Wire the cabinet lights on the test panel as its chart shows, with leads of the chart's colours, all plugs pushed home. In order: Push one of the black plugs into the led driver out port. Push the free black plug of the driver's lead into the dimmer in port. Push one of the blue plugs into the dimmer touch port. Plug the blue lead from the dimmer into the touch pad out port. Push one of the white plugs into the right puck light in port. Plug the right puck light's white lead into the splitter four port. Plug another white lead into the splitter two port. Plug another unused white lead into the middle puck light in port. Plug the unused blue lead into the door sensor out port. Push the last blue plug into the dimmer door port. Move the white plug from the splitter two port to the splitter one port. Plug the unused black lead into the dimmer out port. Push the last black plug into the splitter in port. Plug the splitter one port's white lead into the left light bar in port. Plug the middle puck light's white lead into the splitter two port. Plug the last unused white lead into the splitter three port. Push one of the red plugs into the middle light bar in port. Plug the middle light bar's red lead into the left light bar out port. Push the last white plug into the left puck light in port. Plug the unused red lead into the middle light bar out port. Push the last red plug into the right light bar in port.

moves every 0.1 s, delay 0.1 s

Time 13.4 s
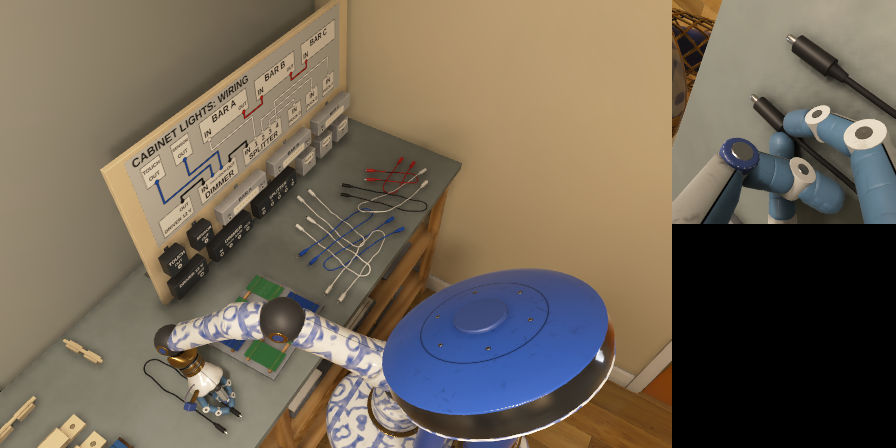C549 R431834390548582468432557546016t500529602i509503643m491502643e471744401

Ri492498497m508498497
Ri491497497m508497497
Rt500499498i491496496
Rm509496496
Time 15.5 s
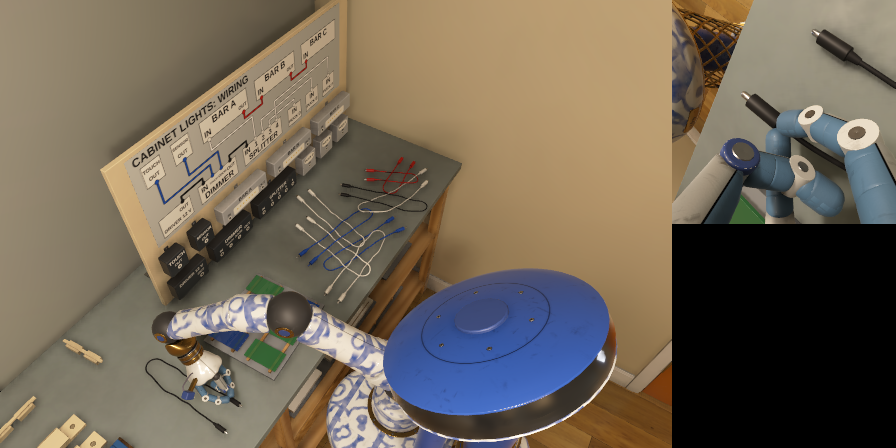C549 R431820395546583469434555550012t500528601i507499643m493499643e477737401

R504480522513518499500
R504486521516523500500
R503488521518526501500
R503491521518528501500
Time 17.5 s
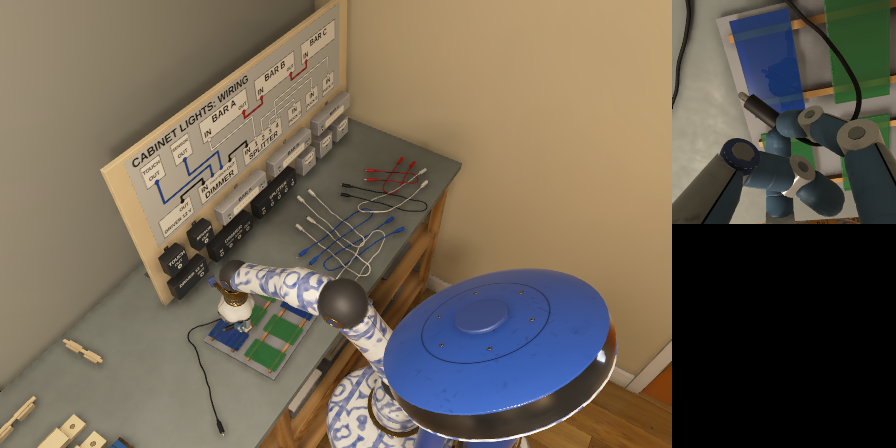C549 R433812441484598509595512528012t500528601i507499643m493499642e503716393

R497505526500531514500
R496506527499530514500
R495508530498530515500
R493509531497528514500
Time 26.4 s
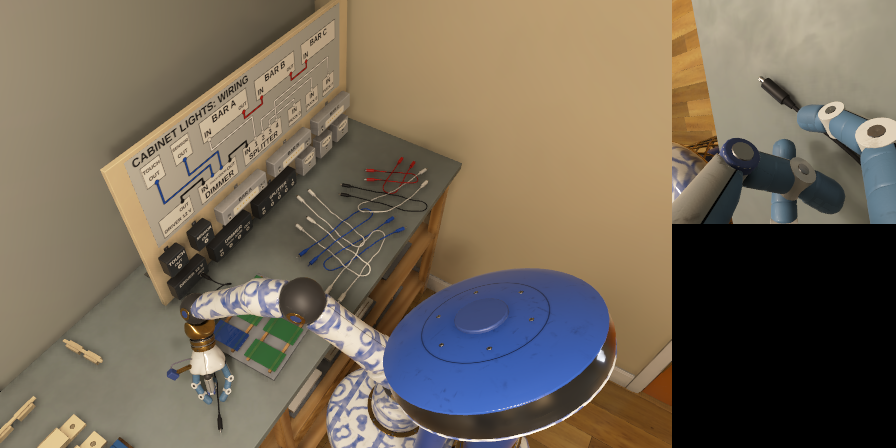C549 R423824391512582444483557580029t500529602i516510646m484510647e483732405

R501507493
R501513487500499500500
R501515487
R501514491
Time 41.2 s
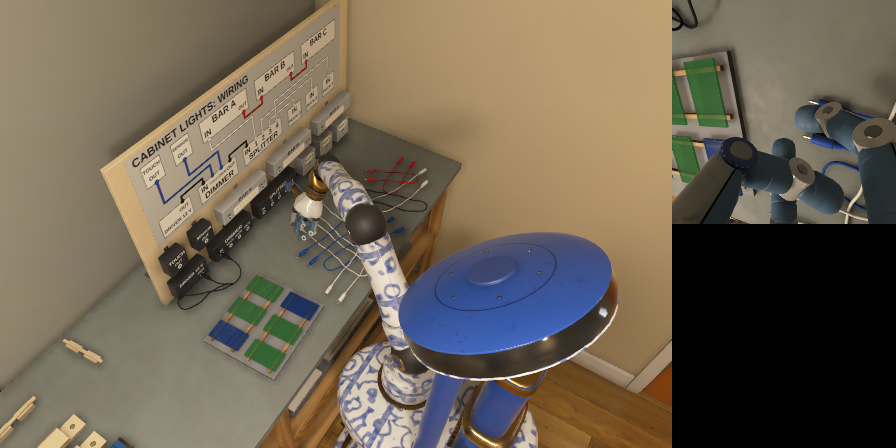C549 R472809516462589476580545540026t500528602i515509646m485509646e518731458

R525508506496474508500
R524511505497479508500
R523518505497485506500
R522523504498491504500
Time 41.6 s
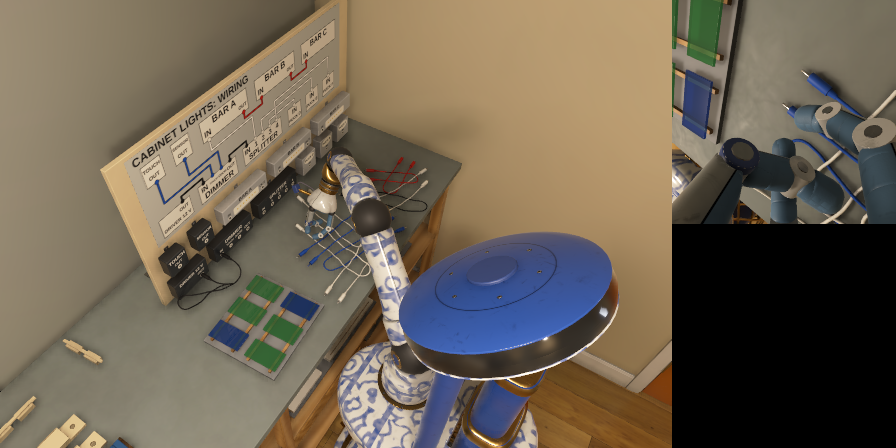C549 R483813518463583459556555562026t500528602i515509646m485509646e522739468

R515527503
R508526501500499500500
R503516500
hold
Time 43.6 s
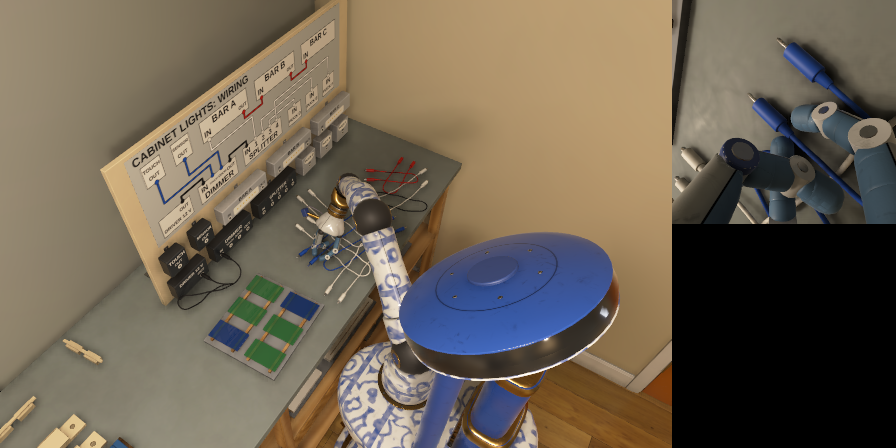C549 R485833513461582458555557560024t500528602i514507647m486507647e522741470

Ri487498497m512498497
R500505499i482493490m518493490
hold
Ri490498494m511498494
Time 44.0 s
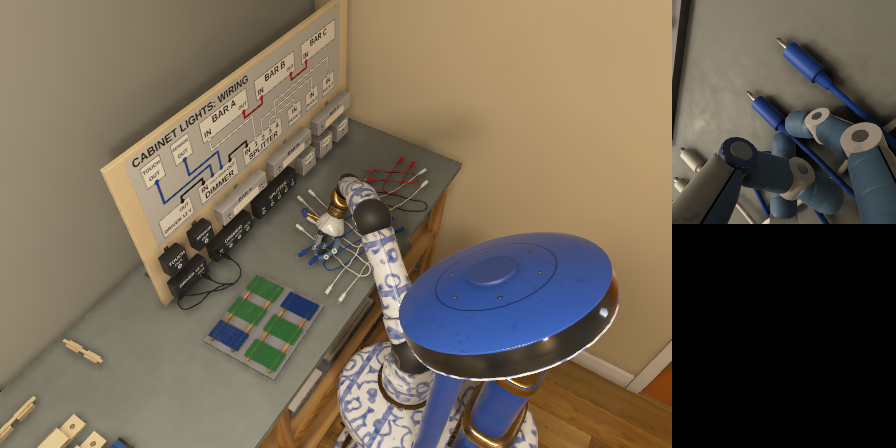C549 R485834513461582458556557560015t500528602i508503644m491503644e522742470

Ri490501495
Rm511501495
hold
hold
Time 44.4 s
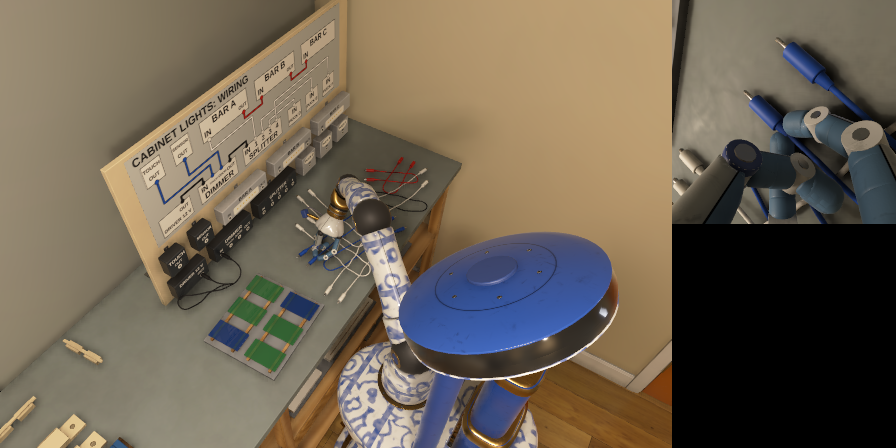C549 R485834513461582458555557560015t500528602i509504644m491504644e522742470

hold
hold
hold
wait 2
R501501501
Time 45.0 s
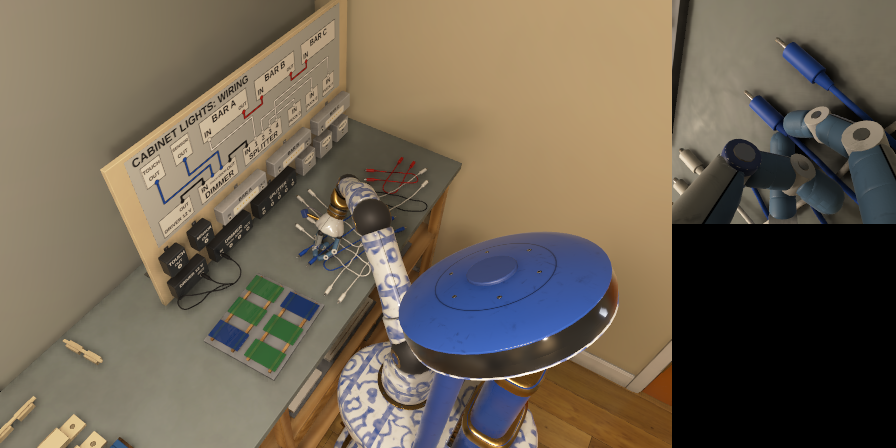C549 R485834513461582458555557560016t500528602i509504644m491504644e522741470

hold
hold
hold
hold
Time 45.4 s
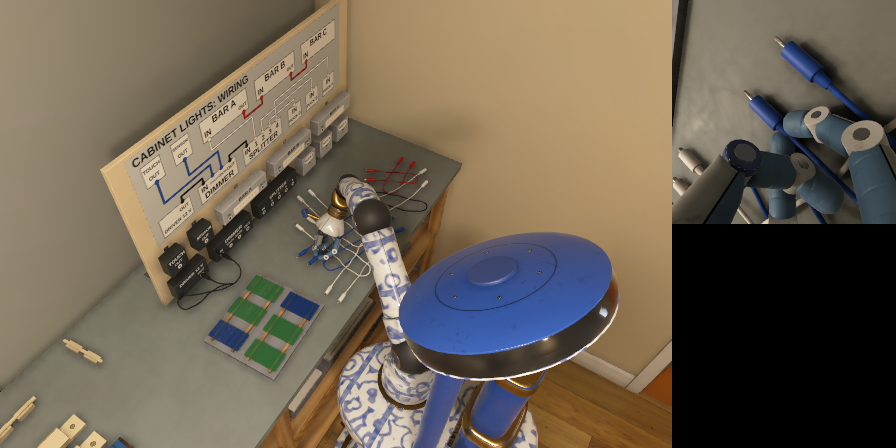C549 R485834513461582458555557560015t500528602i509503644m491504644e522742470

R500485500
R500468500
R500453501
R500445502
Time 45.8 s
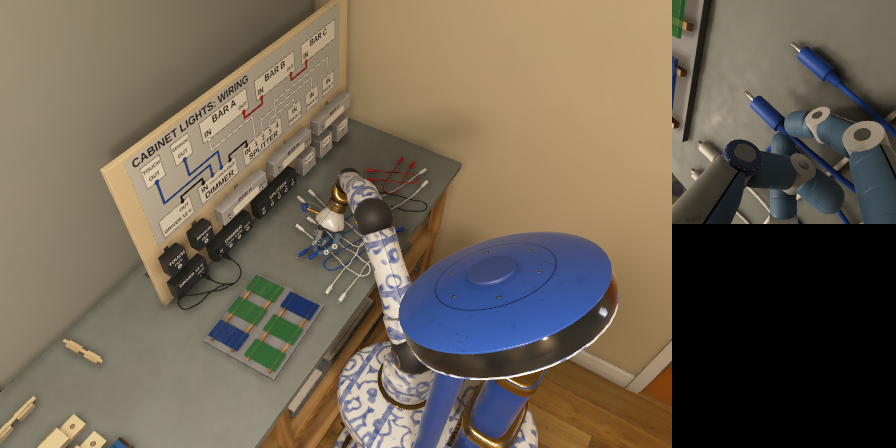C549 R485823513461582458556557560016t500528602i509505644m491505644e523737467

R501440503500501500500
R501437503500503500500
R502437503501505501500
R502437504502507501500
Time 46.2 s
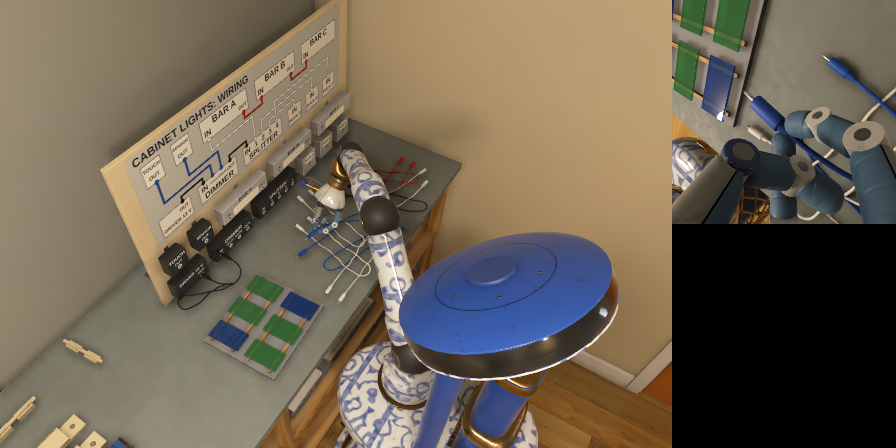C549 R486797515459583461558556559016t500528602i509505644m491505644e526730460

R502437504502509501500
R501438504502510502500
R501438504502512503500
R502438504502514504500
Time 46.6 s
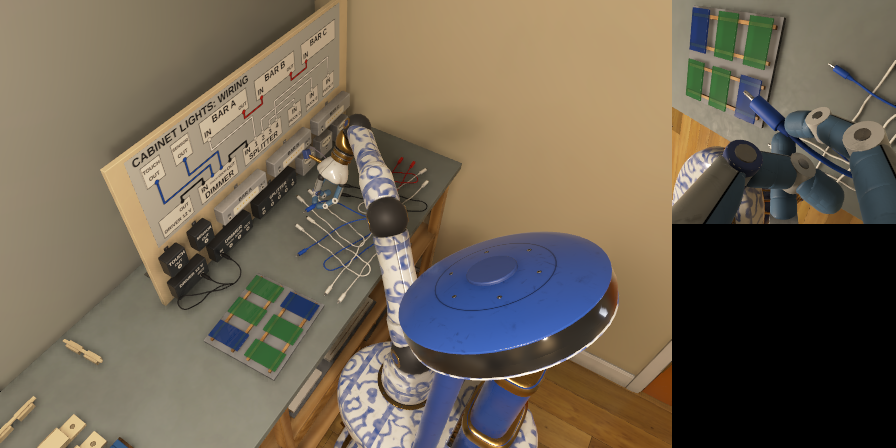C549 R486770517452583471565555552016t500528602i509505644m491505644e530724455

R502438504503516505500
R501439505503517506500
R501440504502517507500
R501441504502518508500
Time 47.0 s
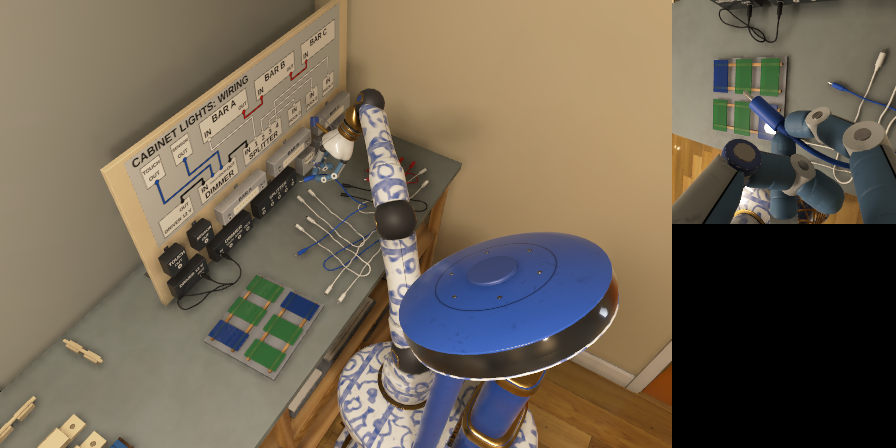C549 R486744519441580488571559538016t500528602i509505644m491505644e534721450

R501442504501519510500
R501442504501519511500
R501443504501519513500
R500444503500519514500
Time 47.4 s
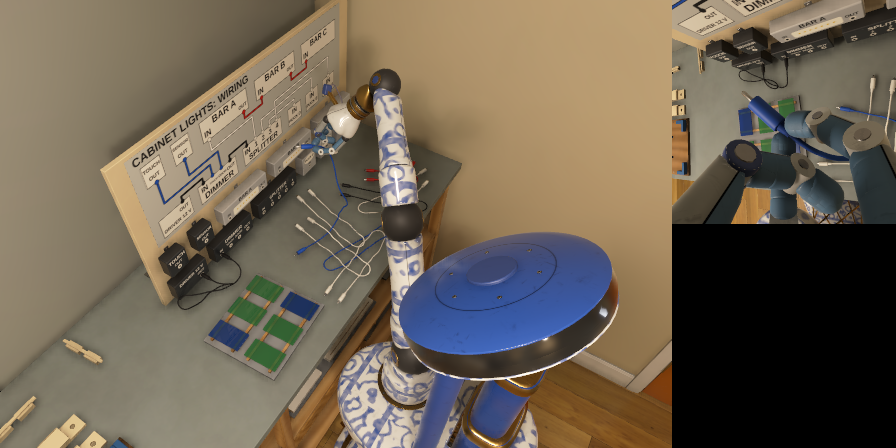C549 R486720521429570507570569520016t500528602i509505644m491505644e537719448

R499445502499519515500
R498446502499519517500
R497447501498518519500
R496448498498517520500
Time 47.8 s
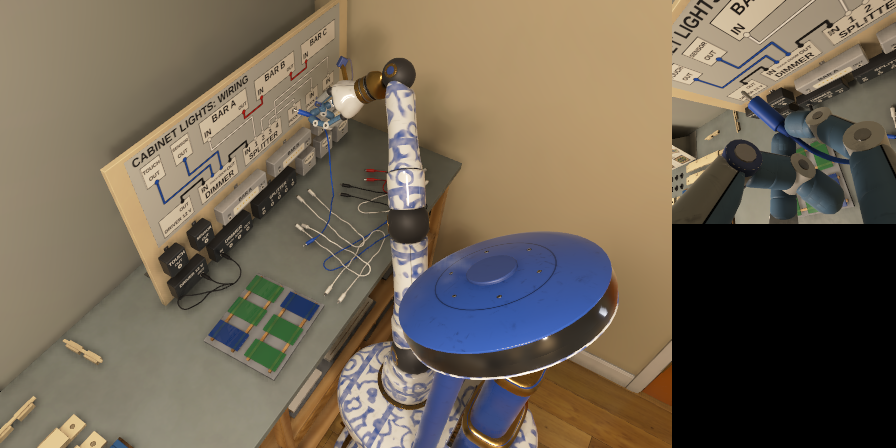C549 R485696521419553526555583501016t500528602i509505644m491505644e540717444

R494452497498515520500
R492455493498514520500
R488463487498511517500
R484473480498507513500
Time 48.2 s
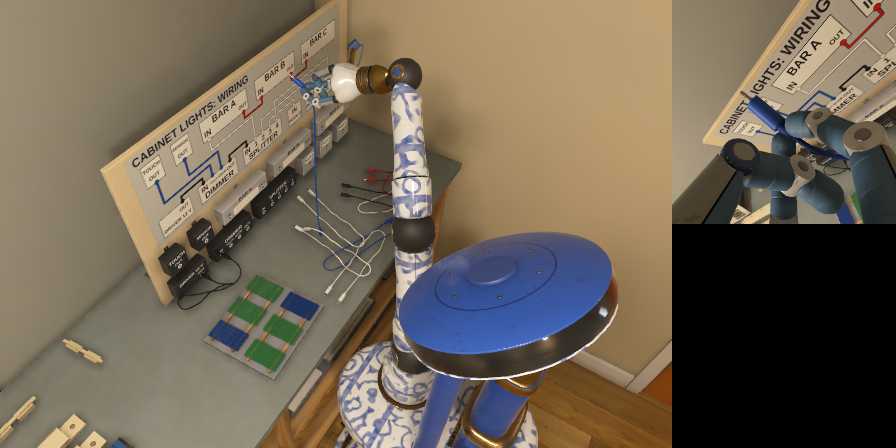C549 R482677519415532541531595490016t500528602i509505644m491505644e541712433

R479485473498501507500
R476494468499495501500
R472498464499490497500
R469499461499488496500
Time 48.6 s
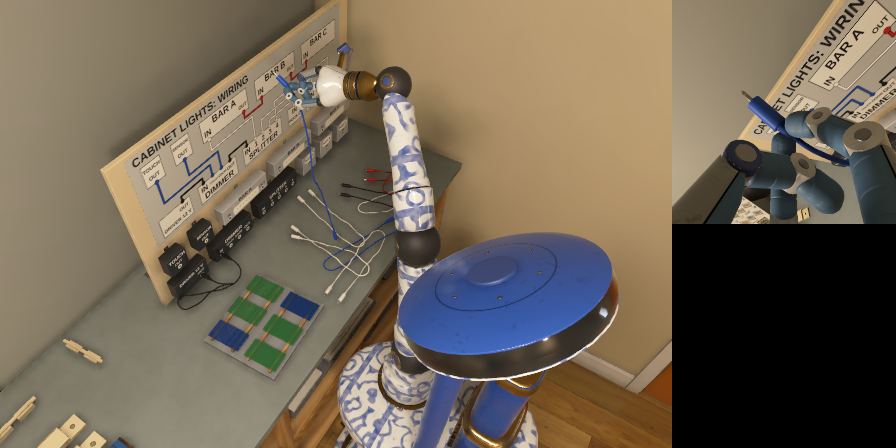C549 R472673506411529536527596489016t500528602i509505644m491505644e541710425

R467500458499487497500
R467500456499487498500
R467500456499487498500
R467500457499486499500
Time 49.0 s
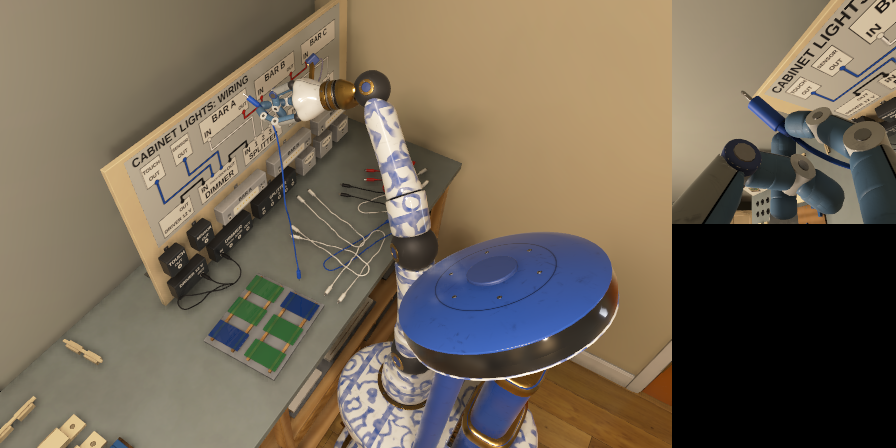C549 R457673487407533519532594494016t500528602i509505644m491505644e539710422

R467500457499486500500
R467499456500486501500
R467500456500486501500
R467500457499486502500
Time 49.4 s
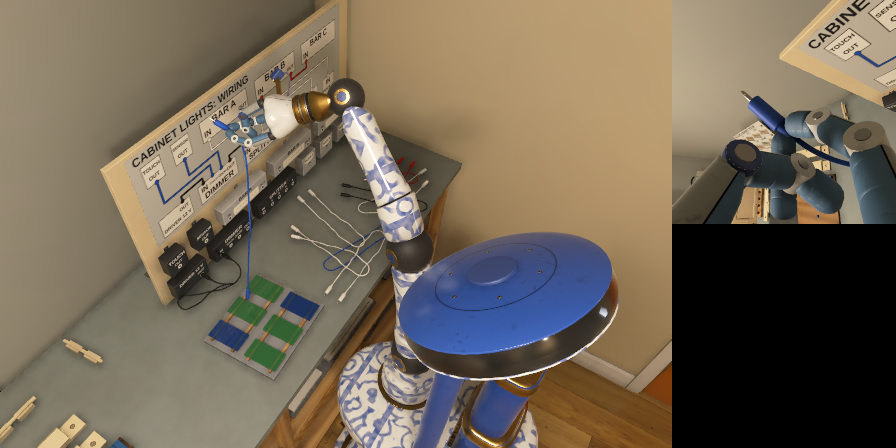C549 R442673468405533500533595500016t500528602i509505644m491505644e536710421

R468500458499487503500
R469500460500488504500
R473500464500489504500
R478501471499491504500
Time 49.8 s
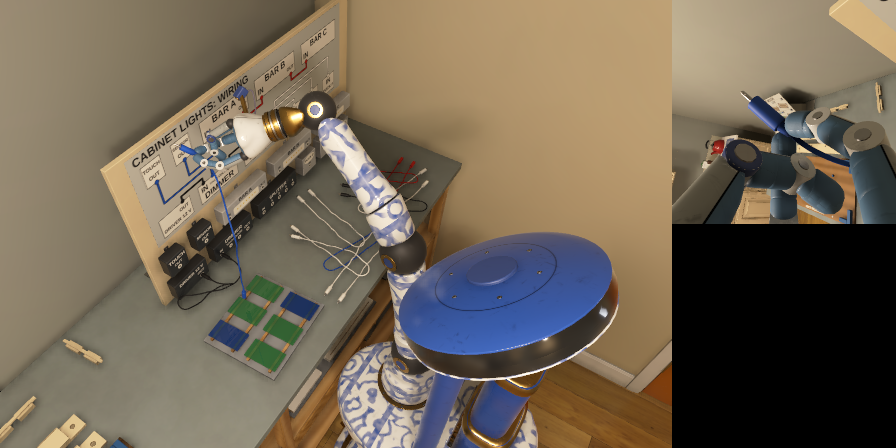C549 R429673451406528483528596505016t500528602i509505644m491505644e533710421

R487500484
R496499494500498501500
hold
hold
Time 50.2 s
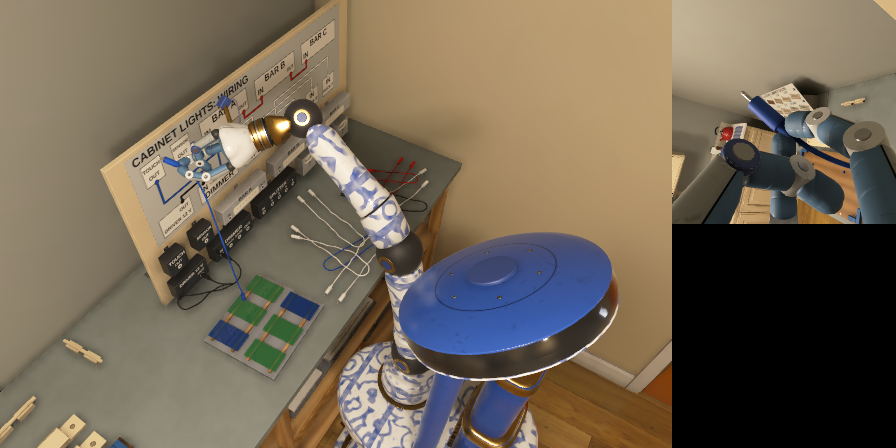C549 R426673446406526479526597506016t500528602i509505644m491505644e532710420

hold
hold
B500501500
B500507500
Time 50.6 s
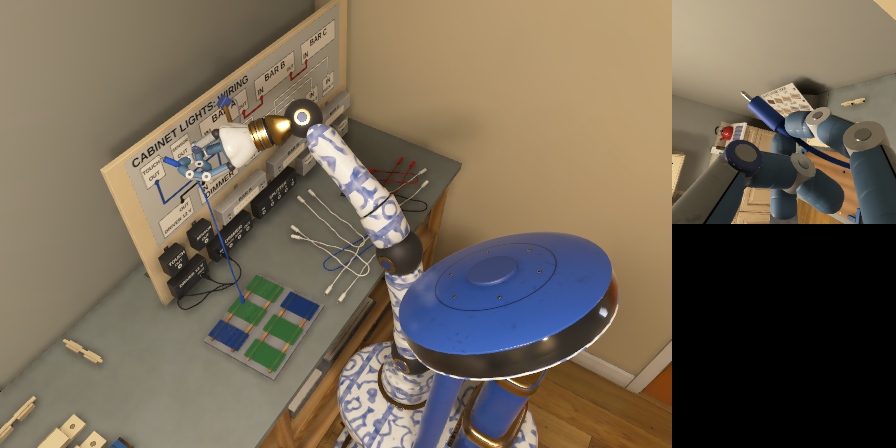C549 R426673446406526479525597506016t500528602i509505644m491505644e532710420

B500517500
B500526500
B500533501
B499540501
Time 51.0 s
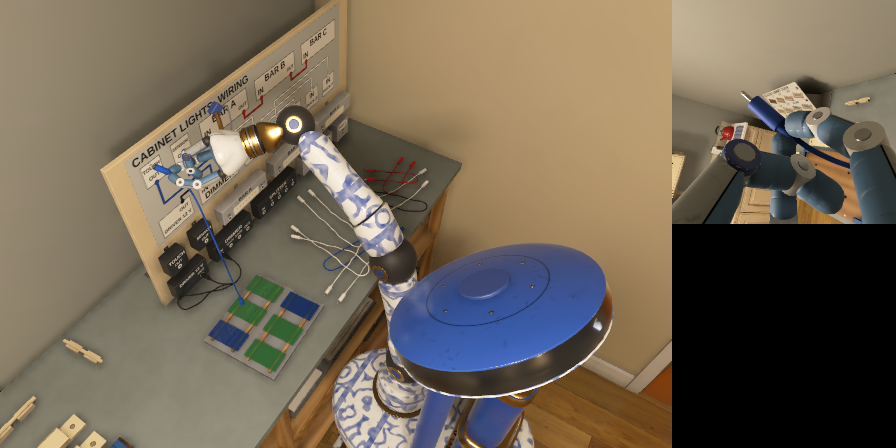C549 R420673438406526478525597506016t500528602i509505644m491505644e526710412

B499545501
B499549501
B500550501
B500550500
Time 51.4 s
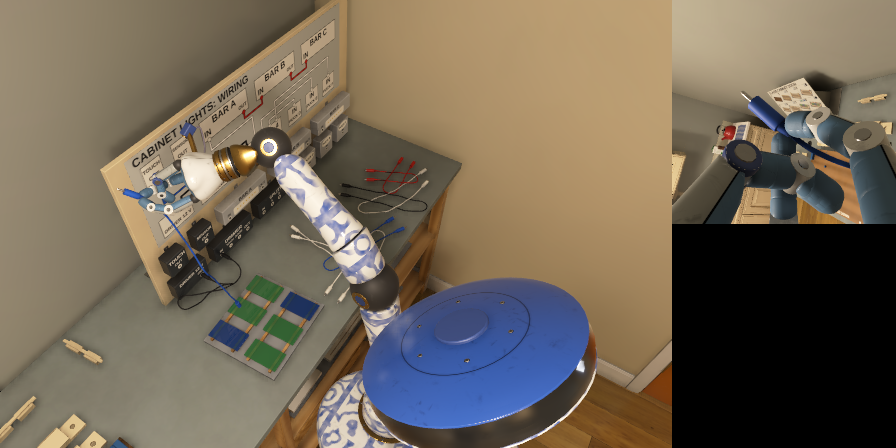C549 R409673420406526478525597506016t500528602i509505644m491505644e515710395

B500548500
B499544501
B499537501
B500530500
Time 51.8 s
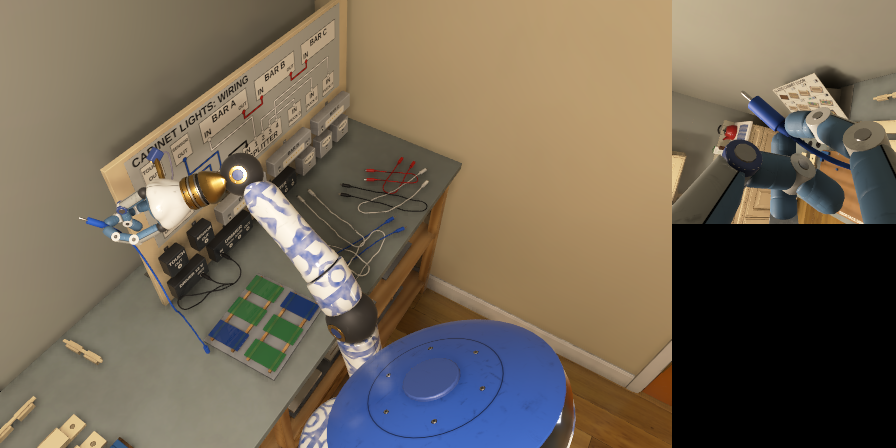C549 R400673406406526478526597506016t500528602i509505644m491505644e507710383

B500522500
B500513500
hold
hold
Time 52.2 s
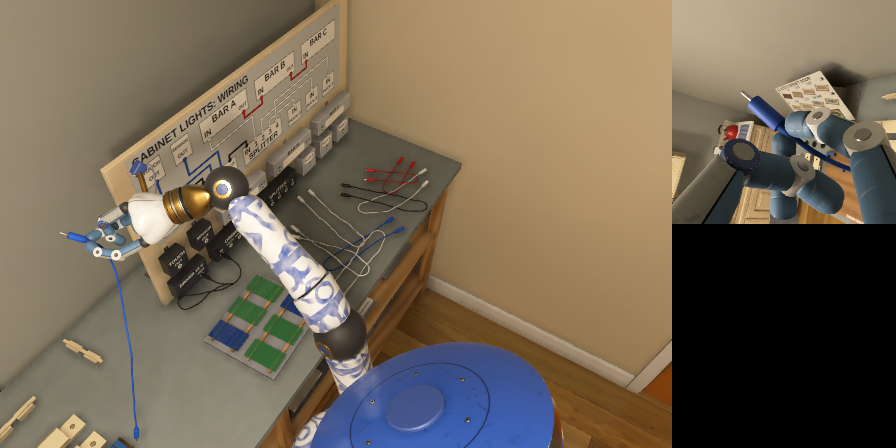C549 R395673399406526478525597506016t500528602i509505644m491505644e502710374

hold
hold
hold
hold
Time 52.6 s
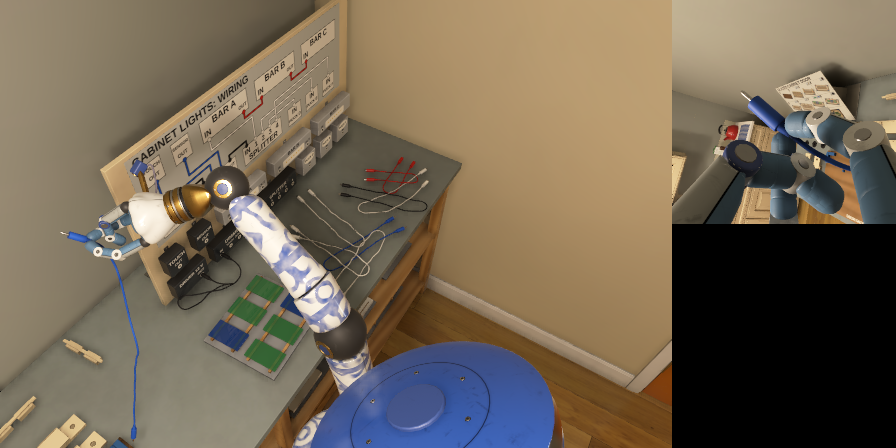C549 R395673399406526478525597506016t500528602i509505644m491505644e502710374

hold
R503518508
R506537517500501500500
R512547524499502498500
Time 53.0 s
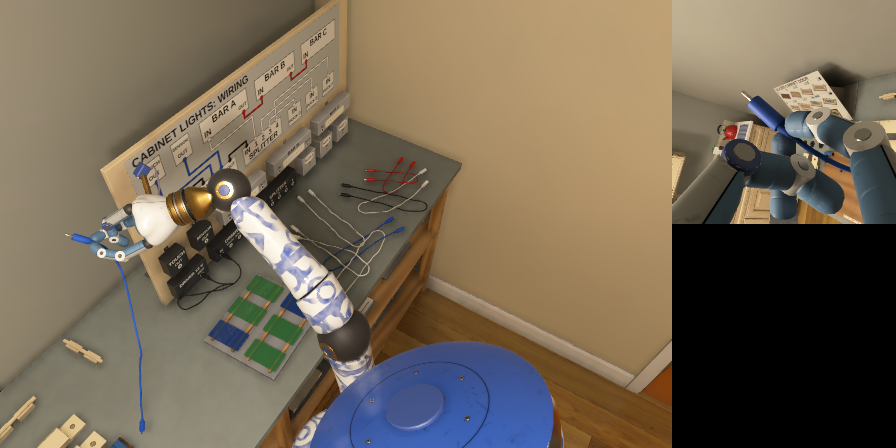C549 R396681403406526479525597506016t500528602i509505644m491505644e507709371

R514549528499502496500
R515549531499502493500
R516548531499503491500
R516547531498505489500
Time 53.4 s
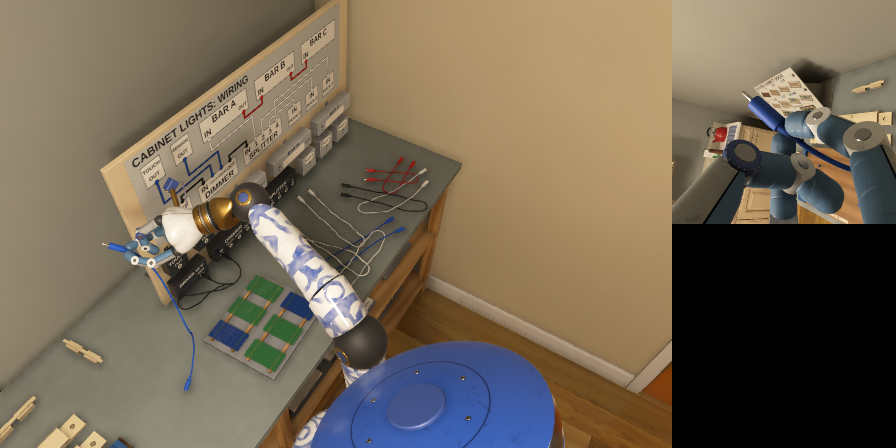C549 R403702416407532481533595503016t500528602i509505644m491505644e511709369

R516547532497506488500
R516547533497506488500
R516546533498507488500
R515546533498508487500
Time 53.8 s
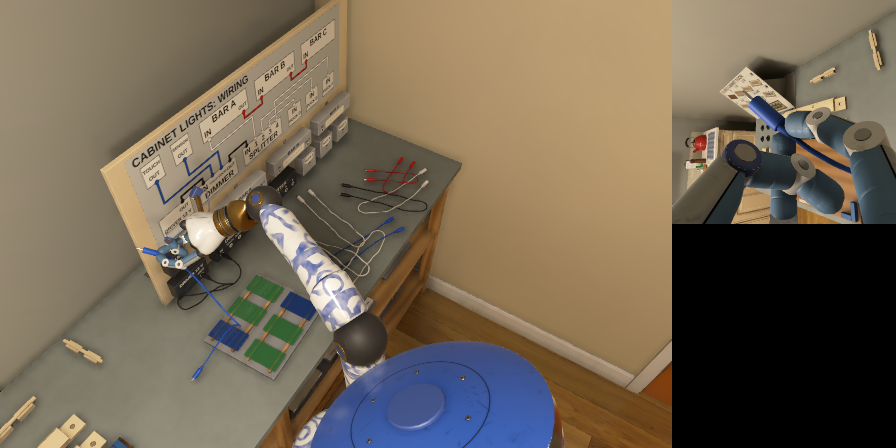C549 R410722429412546488547588495016t500528602i509505644m491505644e510709371

R515546533498508486500
R515546534498508487500
R515545534498509487500
R515545534499510487500
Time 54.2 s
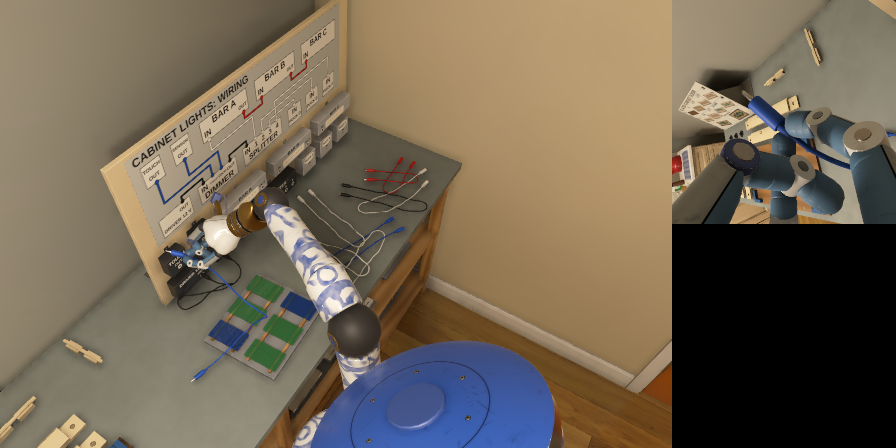C549 R416740442420560495560579487016t500528602i509505644m491505644e508710375

R514546534499511487500
R514546535499511488500
R514545535500511489500
R513545535501511489500
